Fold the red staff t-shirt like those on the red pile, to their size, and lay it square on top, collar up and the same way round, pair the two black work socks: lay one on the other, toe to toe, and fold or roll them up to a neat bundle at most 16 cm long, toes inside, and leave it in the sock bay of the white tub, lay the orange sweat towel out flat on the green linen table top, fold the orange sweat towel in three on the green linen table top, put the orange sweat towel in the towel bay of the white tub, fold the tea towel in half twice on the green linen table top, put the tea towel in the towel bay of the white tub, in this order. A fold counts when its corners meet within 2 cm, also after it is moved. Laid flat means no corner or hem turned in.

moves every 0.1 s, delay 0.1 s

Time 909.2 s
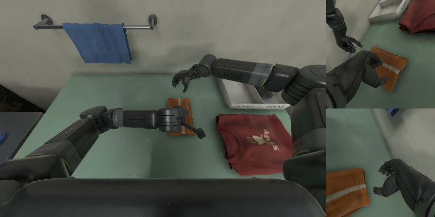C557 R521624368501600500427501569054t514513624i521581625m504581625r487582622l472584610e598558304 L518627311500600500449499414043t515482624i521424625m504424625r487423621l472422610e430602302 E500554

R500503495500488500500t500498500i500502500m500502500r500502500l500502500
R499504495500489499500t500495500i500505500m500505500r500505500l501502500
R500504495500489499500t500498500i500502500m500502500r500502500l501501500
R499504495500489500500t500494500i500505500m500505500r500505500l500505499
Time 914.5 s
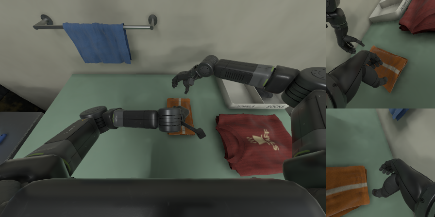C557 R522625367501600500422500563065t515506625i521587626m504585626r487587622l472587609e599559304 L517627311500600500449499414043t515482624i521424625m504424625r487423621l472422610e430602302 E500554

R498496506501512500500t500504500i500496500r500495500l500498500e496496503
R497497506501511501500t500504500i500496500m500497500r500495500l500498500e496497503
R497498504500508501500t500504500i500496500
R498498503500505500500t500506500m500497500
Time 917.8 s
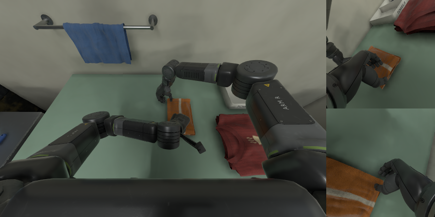C557 R503640356542591494410542513032t515523625i521571625m504570625r487571622l472573609e565563317 L519630304504600506449507414043t515482624i521424625m504424625r487423621l472422610e430606299 E500554

R501500499500500494500t500502500m500498500r500497500l500498500
R501499499500500493500t500501500i500499500m500499500r500497500l500497500
R502499499499500494500t501508498i500495499m500497499r500495500l500495500
R502500499499500494500t500501500i500499500m500498500r500497500l500498500
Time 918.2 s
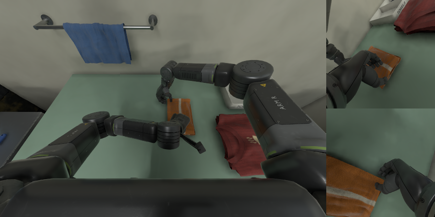C557 R504641356548588494413548513027t515527624i521569625m504569625r487568622l472571609e563563318 L519630304504600506449507414043t515482624i521424625m504424625r487423621l472422610e430606299 E500554

R503499499t500502500i500496500m500496500r500495500l501495500
R503498499500500501500m500496501
R503496498501500508500t499502500i500496500m500496500r500495500l500495500
R504495498502500514500i500496500m500495500l500496500e530500495
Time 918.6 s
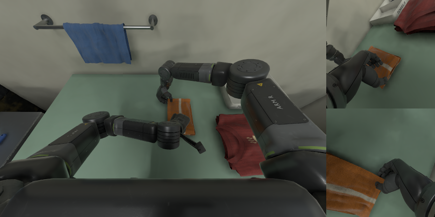C557 R505641356552585493416552512020t516530624i521565625m504565625r487563622l473565609e561562318 L519630304504600506449507414043t515482624i521424625m504424625r487423621l472422610e431606299 E500554

R505493498503500518500t500502501m500495500r500494500l500495500e538502492
R506493499503500520500t500502501i500496500m500495500r500494500l500495500e539506490
R505495499502500516500t500503500i500496500m500495500r500494500l500495500
R502497499501500509500t500505500i500496500m500495500r500494499l500495500
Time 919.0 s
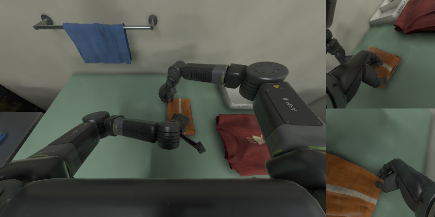C557 R506640356533594496406533513012t515532625i521561625m504559625r487556622l472559609e574563315 L519630304504600506449507414043t515482624i521424625m504424625r487423621l472422610e430606299 E500554

Rt500505500i500496500m500495500r500494499l500495500
Rt500505500i500496500m500495500r500494500l500495500
Rt500505500i500496500m500495500l500495500
Rt500506500i500495500m500494500
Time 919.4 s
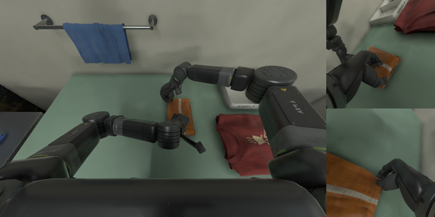C557 R506639356525597497404525514002t515537625i521556625m504553626r487549622l472553609e578565314 L519630304504600506449507414043t515482624i521424625m504424625r487423621l472422610e430606299 E500554

Rt500507500i500495500m500494499
Rt500506499i500494499
Rt500508497i500495498
Rt501520493i499489496m501491496
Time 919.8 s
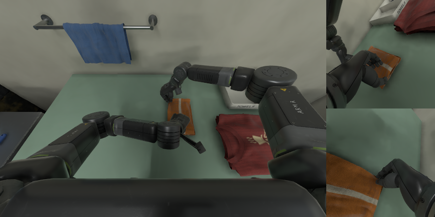C557 R506639356525597497404525514000t515538626i521553626m504551627r487547622l472549609e578565314 L519630304504600506449507414043t515482624i521424625m504424625r487423621l472422610e430606299 E500554

Rt503531487i498485493m501489494
Rt503535484i498482492m501488494
R500498499
hold
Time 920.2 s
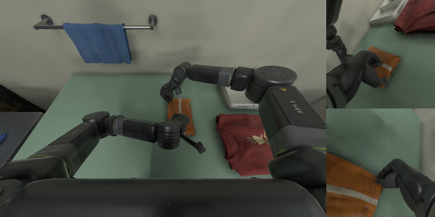C557 R506639356525597497404525514000t515541625i519553626m503550627r487547622l472549609e578565314 L519630304504600506449507414043t515482624i521424625m504424625r487423621l472422610e430606299 E500554

Rt503530485
Rm502490494
R500498499
R499497499
R499493499t503526487i499484493m503493495r500501500l500501500
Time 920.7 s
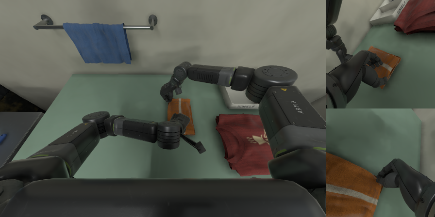C557 R506639356525597497404525514000t516544625i520553626m502548626r487547622l472549609e578565314 L519630304504600506449507414043t515482624i521424625m504424625r487423621l472422610e430606299 E500554

R499489499t501515494i500490496m502497497r500502500l500503500
R500486500500502501500t500499499i501500499m501505499r500507500l500507500
R501486501501504503500t499492500i501505500m500507499l500509500
R502487502501506504500t498493500i500502499r500507500l500505500
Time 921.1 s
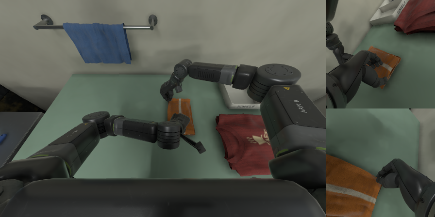C557 R506635356524597497404524515000t516543624i521555626m504551625r487551622l472554609e579563314 L519630304504600506449507414043t515482624i521424625m504424625r487423621l472422610e430606299 E500554

R503488504501506504500t498490500i500503498m500509500r500507500l500505500
R504489506501506504500t499494500i500502499r500506500l500504500
R505490508501506504500t500495500i500505500m500505500r500505500l500505500
R505491508501506504500t500496501i500505501m500504501r500506500l500506500
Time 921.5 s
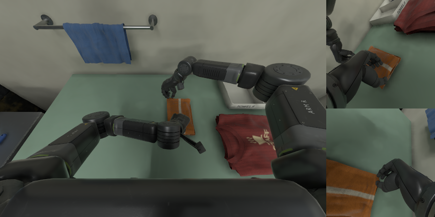C557 R507631358518598496405519523011t515533624i521559625m504560625r487559622l472561609e582562313 L519630304504600506449507414043t515482624i521424625m504424625r487423621l472422610e430606299 E500554

R505493509501506503500t500497500r500504500
R504495508501505503500t500495500i500505500m500505500r500506500l500506500
R503497505501503502500
R502498502500502501500
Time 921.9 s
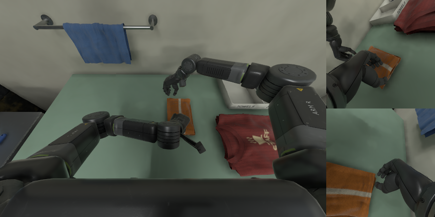C557 R509629362514599496406514530021t515529624i521565625m504565625r487566622l472568609e585562311 L519630304504600506449507414043t515482624i521424625m504424625r487423621l472422610e430606299 E500554

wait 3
Rt500499500i500501500m500501500
R500500500t500497500i500503500m500502500r500502500l500502500
R502501500501500501500m500503500r500503500l500503500
R504502500i500502500
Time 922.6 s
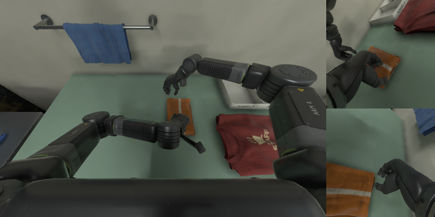C557 R509629362513599496406514531027t514526624i521568625m504568625r487568622l472570609e585562311 L519630304504600506449507414043t515482624i521424625m504424625r487423621l472422610e430606299 E500554

R506503500501500502500t501496500i500503500m500504500r500504500l500504500
R506503500t501497500m500502500r500502500l500502500
R506503500500500502500t500495500i500505500m500504500r500504500l500505500
R505503500t500498500i500503500m500502500r500502500l500502500
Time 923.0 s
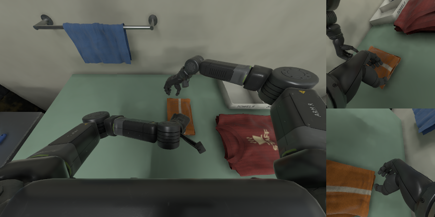C557 R511630363511599497406512531034t515522624i521571625m504572625r487572622l472574609e587563310 L519630304504600506449507414043t515482624i521424625m504424625r487423621l472422610e430606299 E500554

R506504501501500502500t500495500i500505500m500505500r500505500l500505500 L499499499
R506503501t500498500i500502500m500502500r500502500l500502500
R506503500501500501500t500494500i500505500m500506500r500506500l500505500
R505503500501500501500t500498500i500502500m500502500r500502500l500502500e504500498
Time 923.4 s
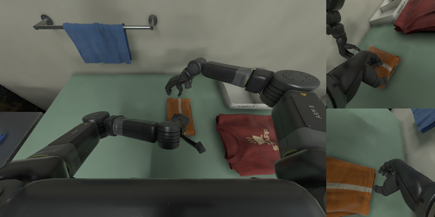C557 R514632363509600498406509531043t515518624i521576625m504576625r487576622l472579609e589565309 L519630304504600506449507414043t515482624i521424625m504424625r487423621l472422610e430606299 E500554

R505504500501500502500t500494500i500506500m500506500r500506500l501505500
R506504501t500498500i500502500m500502500r500502500l501502500
R506504500500500502500t500494500i500506500m500506500r500506500l501504500
R506503500t500498500i500502500m500502500r500502500l500502500
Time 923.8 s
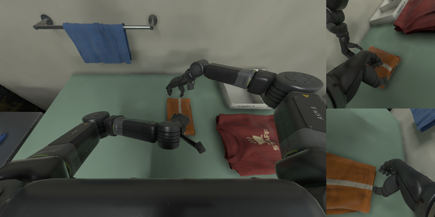C557 R516634364507600499405507531053t515513624i521581625m504581625r487582622l473584609e591566308 L519630304504600506449507414043t515482624i521424625m504424625r487423621l472422610e430606299 E500554

R506503500501500502500t500493500i500506500m500506500r500506500l500504500
R505503501t500498500i500502500m500501500r500502500
R505503500t500494500i500506500m500506500r500506500l500503500
R505503500500500501500t500498500i500502500m500502500r500502500l500502499
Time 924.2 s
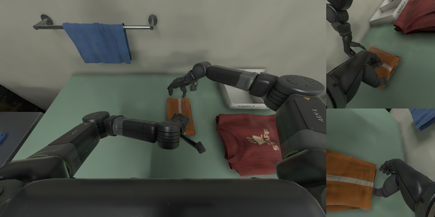C557 R518635364505600499405505532062t515508624i521586625m504586625r487586622l473588609e593568306 L519630304504600506449507414043t515482624i521424625m504424625r487423621l472422610e430606299 E500554

Rt500496500i500504500m500504500r500504500l500504499
R502502500
R500504499
R500508498
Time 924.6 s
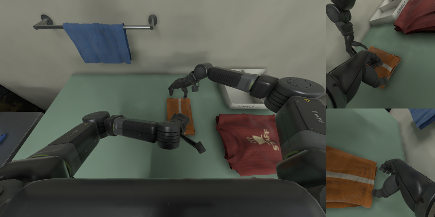C557 R520637364504600499405504531071t515504624i522590625m504590625r487591622l473590609e594569306 L519630304503600506449507414043t515482624i521424625m504424625r487423621l472422610e430606299 E500554

R499510497
R499509497
R499507497
R499505497
